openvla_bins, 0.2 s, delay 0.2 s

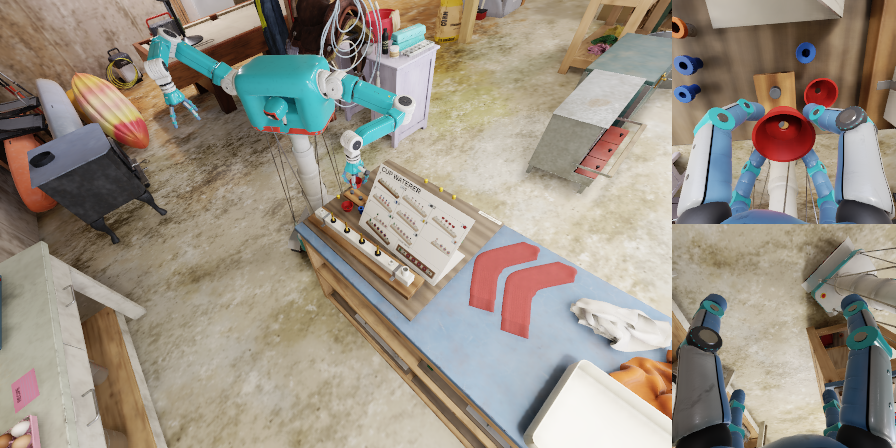R -698 -498 1303, 15 62 77, 93 17 -32, 126, tips 0 -73 123, 72 0 123, 0 72 123, -72 0 123. L 89 -193 1264, 13 61 78, -17 79 -59, 53, tips 0 33 124, 33 0 124, 0 -33 124, -33 0 124. Base. Camera 1849, -14 -61 -78

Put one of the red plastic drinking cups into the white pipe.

128 128 128 128 128 128 255 128 128 128 128 128 128 128 128 128 128 128 128 118 150 100 127 128 128 104 128 128 128 128 128 128 128 128 128 128 128 128 128 128 128
